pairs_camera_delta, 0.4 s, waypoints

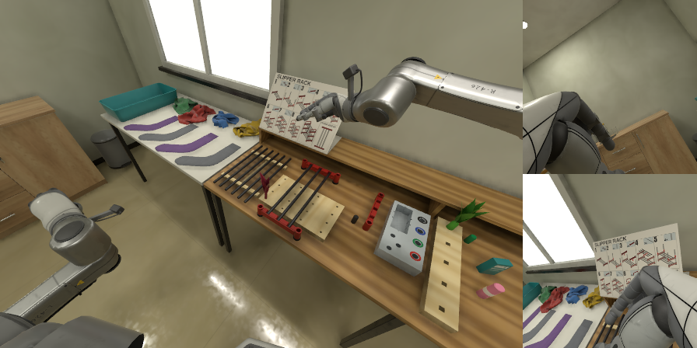R 124 -179 590, -80 18 58, 40 -56 73, 14, tips 15 30 134, 16 72 135, 7 47 80, -11 43 71. L -554 88 564, -55 17 82, 63 73 27, 14, tips 15 -29 134, 17 -72 135, 7 -47 80, -11 -44 71. Base. Camera 712, 0 -73 -69

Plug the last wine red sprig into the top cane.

R: position x=-8 y=+117 z=+118 rotation rx=-1.2 ry=+2.4 rz=-14.7 grip=+1 thumb thumb_x=-1 thumb_y=+0 thumb_z=+0 index index_x=+0 index_y=+0 index_z=+0 middle middle_x=+0 middle_y=+0 middle_z=+0 ring ring_x=+0 ring_y=+0 ring_z=+0 | L: position x=+0 y=+0 z=+0 rotation rx=+0.0 ry=+0.0 rz=+0.0 thumb thumb_x=+0 thumb_y=+0 thumb_z=+0 index index_x=+0 index_y=+0 index_z=+0 middle middle_x=+0 middle_y=+0 middle_z=+0 ring ring_x=+0 ring_y=+1 ring_z=+0 | base forward=+0 left=+0 turn_left=+0.0
